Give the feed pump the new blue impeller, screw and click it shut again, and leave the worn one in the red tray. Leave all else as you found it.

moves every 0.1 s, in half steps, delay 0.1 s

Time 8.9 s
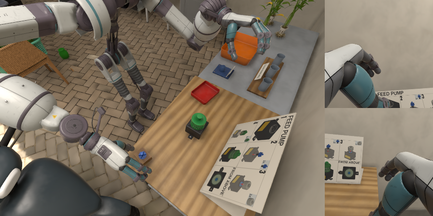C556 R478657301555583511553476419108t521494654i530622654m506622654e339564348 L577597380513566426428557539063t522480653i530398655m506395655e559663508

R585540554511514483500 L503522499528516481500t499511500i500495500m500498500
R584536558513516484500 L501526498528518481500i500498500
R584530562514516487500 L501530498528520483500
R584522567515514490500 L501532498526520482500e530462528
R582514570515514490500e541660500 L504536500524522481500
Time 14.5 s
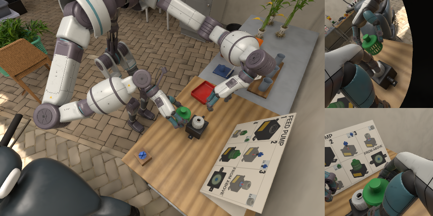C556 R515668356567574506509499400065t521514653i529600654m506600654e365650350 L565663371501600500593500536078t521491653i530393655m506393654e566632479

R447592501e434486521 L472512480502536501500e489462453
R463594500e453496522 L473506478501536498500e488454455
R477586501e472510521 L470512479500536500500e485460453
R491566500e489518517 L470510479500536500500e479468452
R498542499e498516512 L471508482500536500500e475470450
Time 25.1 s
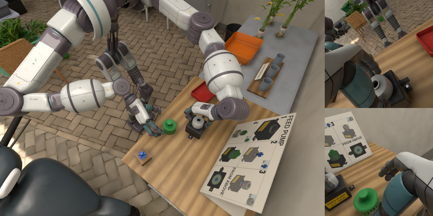C556 R492682356567574505508500400108t521494653i530622655m506622654e343628350 L543679356500600500580500440067t521486653i530399655m506399655e544608442

Lt500495500i500505500m500505500
Lt500495500i500505500m500506500
Lt500496500i500505500m500506500
Lt500496500i500505500m500506500
Lt500501500i499500500m500500499
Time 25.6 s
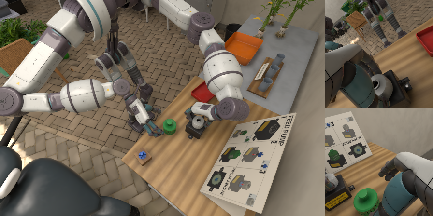C556 R491682356567574505508500400108t521494653i530622655m506622654e343628350 L543679356501600500580499440055t522480653i530405655m506406655e544608442

L501502498500492500500t500489499i500507499m500504499
L501502498500456500500t502475495i500516497m500509497
L500500500500416500500t503465492i500523495m500513497e573516575
L500500500499394502500t502467492
L500500500498390504500t502466491i499524494m500514496e591516616
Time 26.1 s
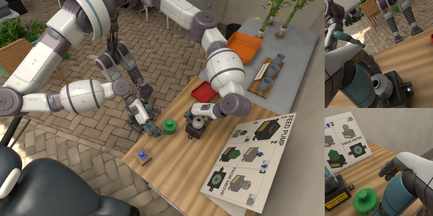C556 R491682355567574506508500400108t521494653i530622655m506622654e343628350 L543679356502600501597498478051t522477653i531406655m506407654e556611455

L501500498498394504500
L501500498497398501500e571496608
L501498498497408501500
L502498496496418503500e545458571
L502498496496424503500
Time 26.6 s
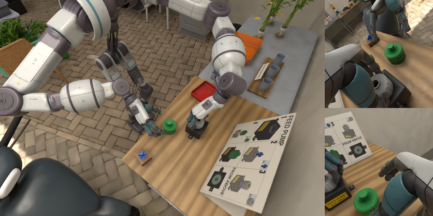C556 R491682356567574505508500400108t521494653i530622655m506622654e343628350 L542679356501600502577498564050t523478653i531407654m506408654e573607480

L502498496497434501500e524438536
L502498496497442501500
L504498497498448499500t500465491m501513497
L504498497498450499500e503450506
L502498496498448499500e502482508
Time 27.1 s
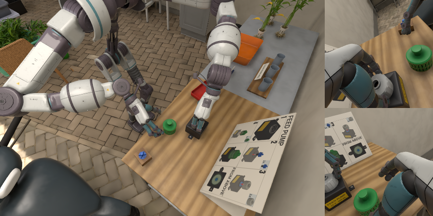C556 R491682356567574505508500400108t521494653i530622655m506622654e343628350 L542679355500600502530499595050t523478653i531407654m506408654e577592485

L502500496498446499500e503522511
L504500497498446499500e503554511
L504500497498446499500e500574509
L504500497500434500500e489594499
L504500497501416498500e479580477
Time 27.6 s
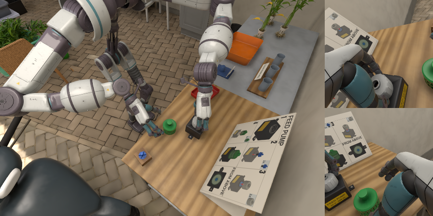C556 R491682356567574505508500400108t521494653i530622655m506622654e343628350 L542679355499600501480499598050t522478653i531407654m506408655e576606487

L504500497499404497500
L502500496500396496500e461528430
L504500497502392496500
L504500497504392497500e443510405
L504500497504390497500e435508402
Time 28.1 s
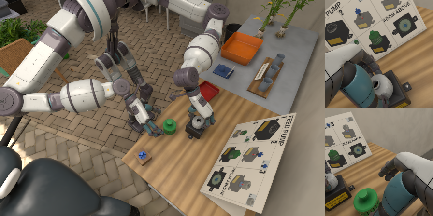C556 R491682356567574505508500400108t521494653i530622655m506622654e343628350 L542679355498600499410499543050t521478653i531408654m506408655e566616469

L503502499504390497500e432496403
L502500501504390497500e433472406
L502500501504392497500e432472412
L500500500504412497500e442474431
L500498500504452500500
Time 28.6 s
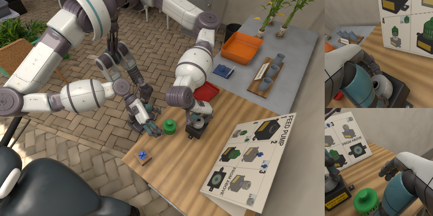C556 R491682356567574505508500400108t521494653i530622655m506622654e343628350 L543679354500600498415499448050t520478653i531408654m506408655e549612448

hold
hold
Lt506464491i498521495
Lt503480496i499512498m500507498
Lt500498500i500501500m500501500
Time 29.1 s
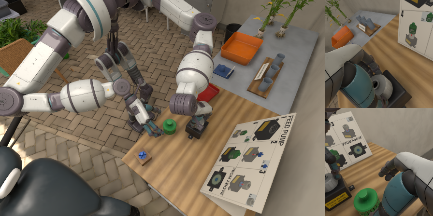C556 R491682356567574505508500400108t521494653i530622655m506622654e343628350 L543679354499600500422499438050t520478653i530408654m506408655e548611446

L500498500t499501500i501500500m500499500
hold
Lt499500500i500500499m500499500
Lt499500500i500499500
Lt499504500i500496500m500496500
Lt501507499i499491500m500492499
L500500500500520500500t502505499e515484510
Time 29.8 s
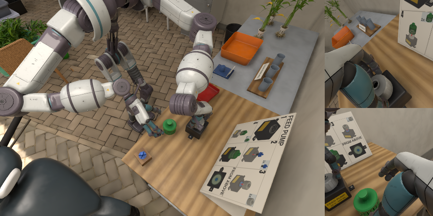C556 R491682356567574505508500400108t521494653i530622655m506622654e343628350 L543678354500600500422500438063t519484653i531402654m506402655e548611446

L500500500498560499500t502502500i499497500m500497500
L500498500498592499500t501499500e560458556
L499498502500604500500
L499498502499606502500e566456575
L499500502499606502500t500499501
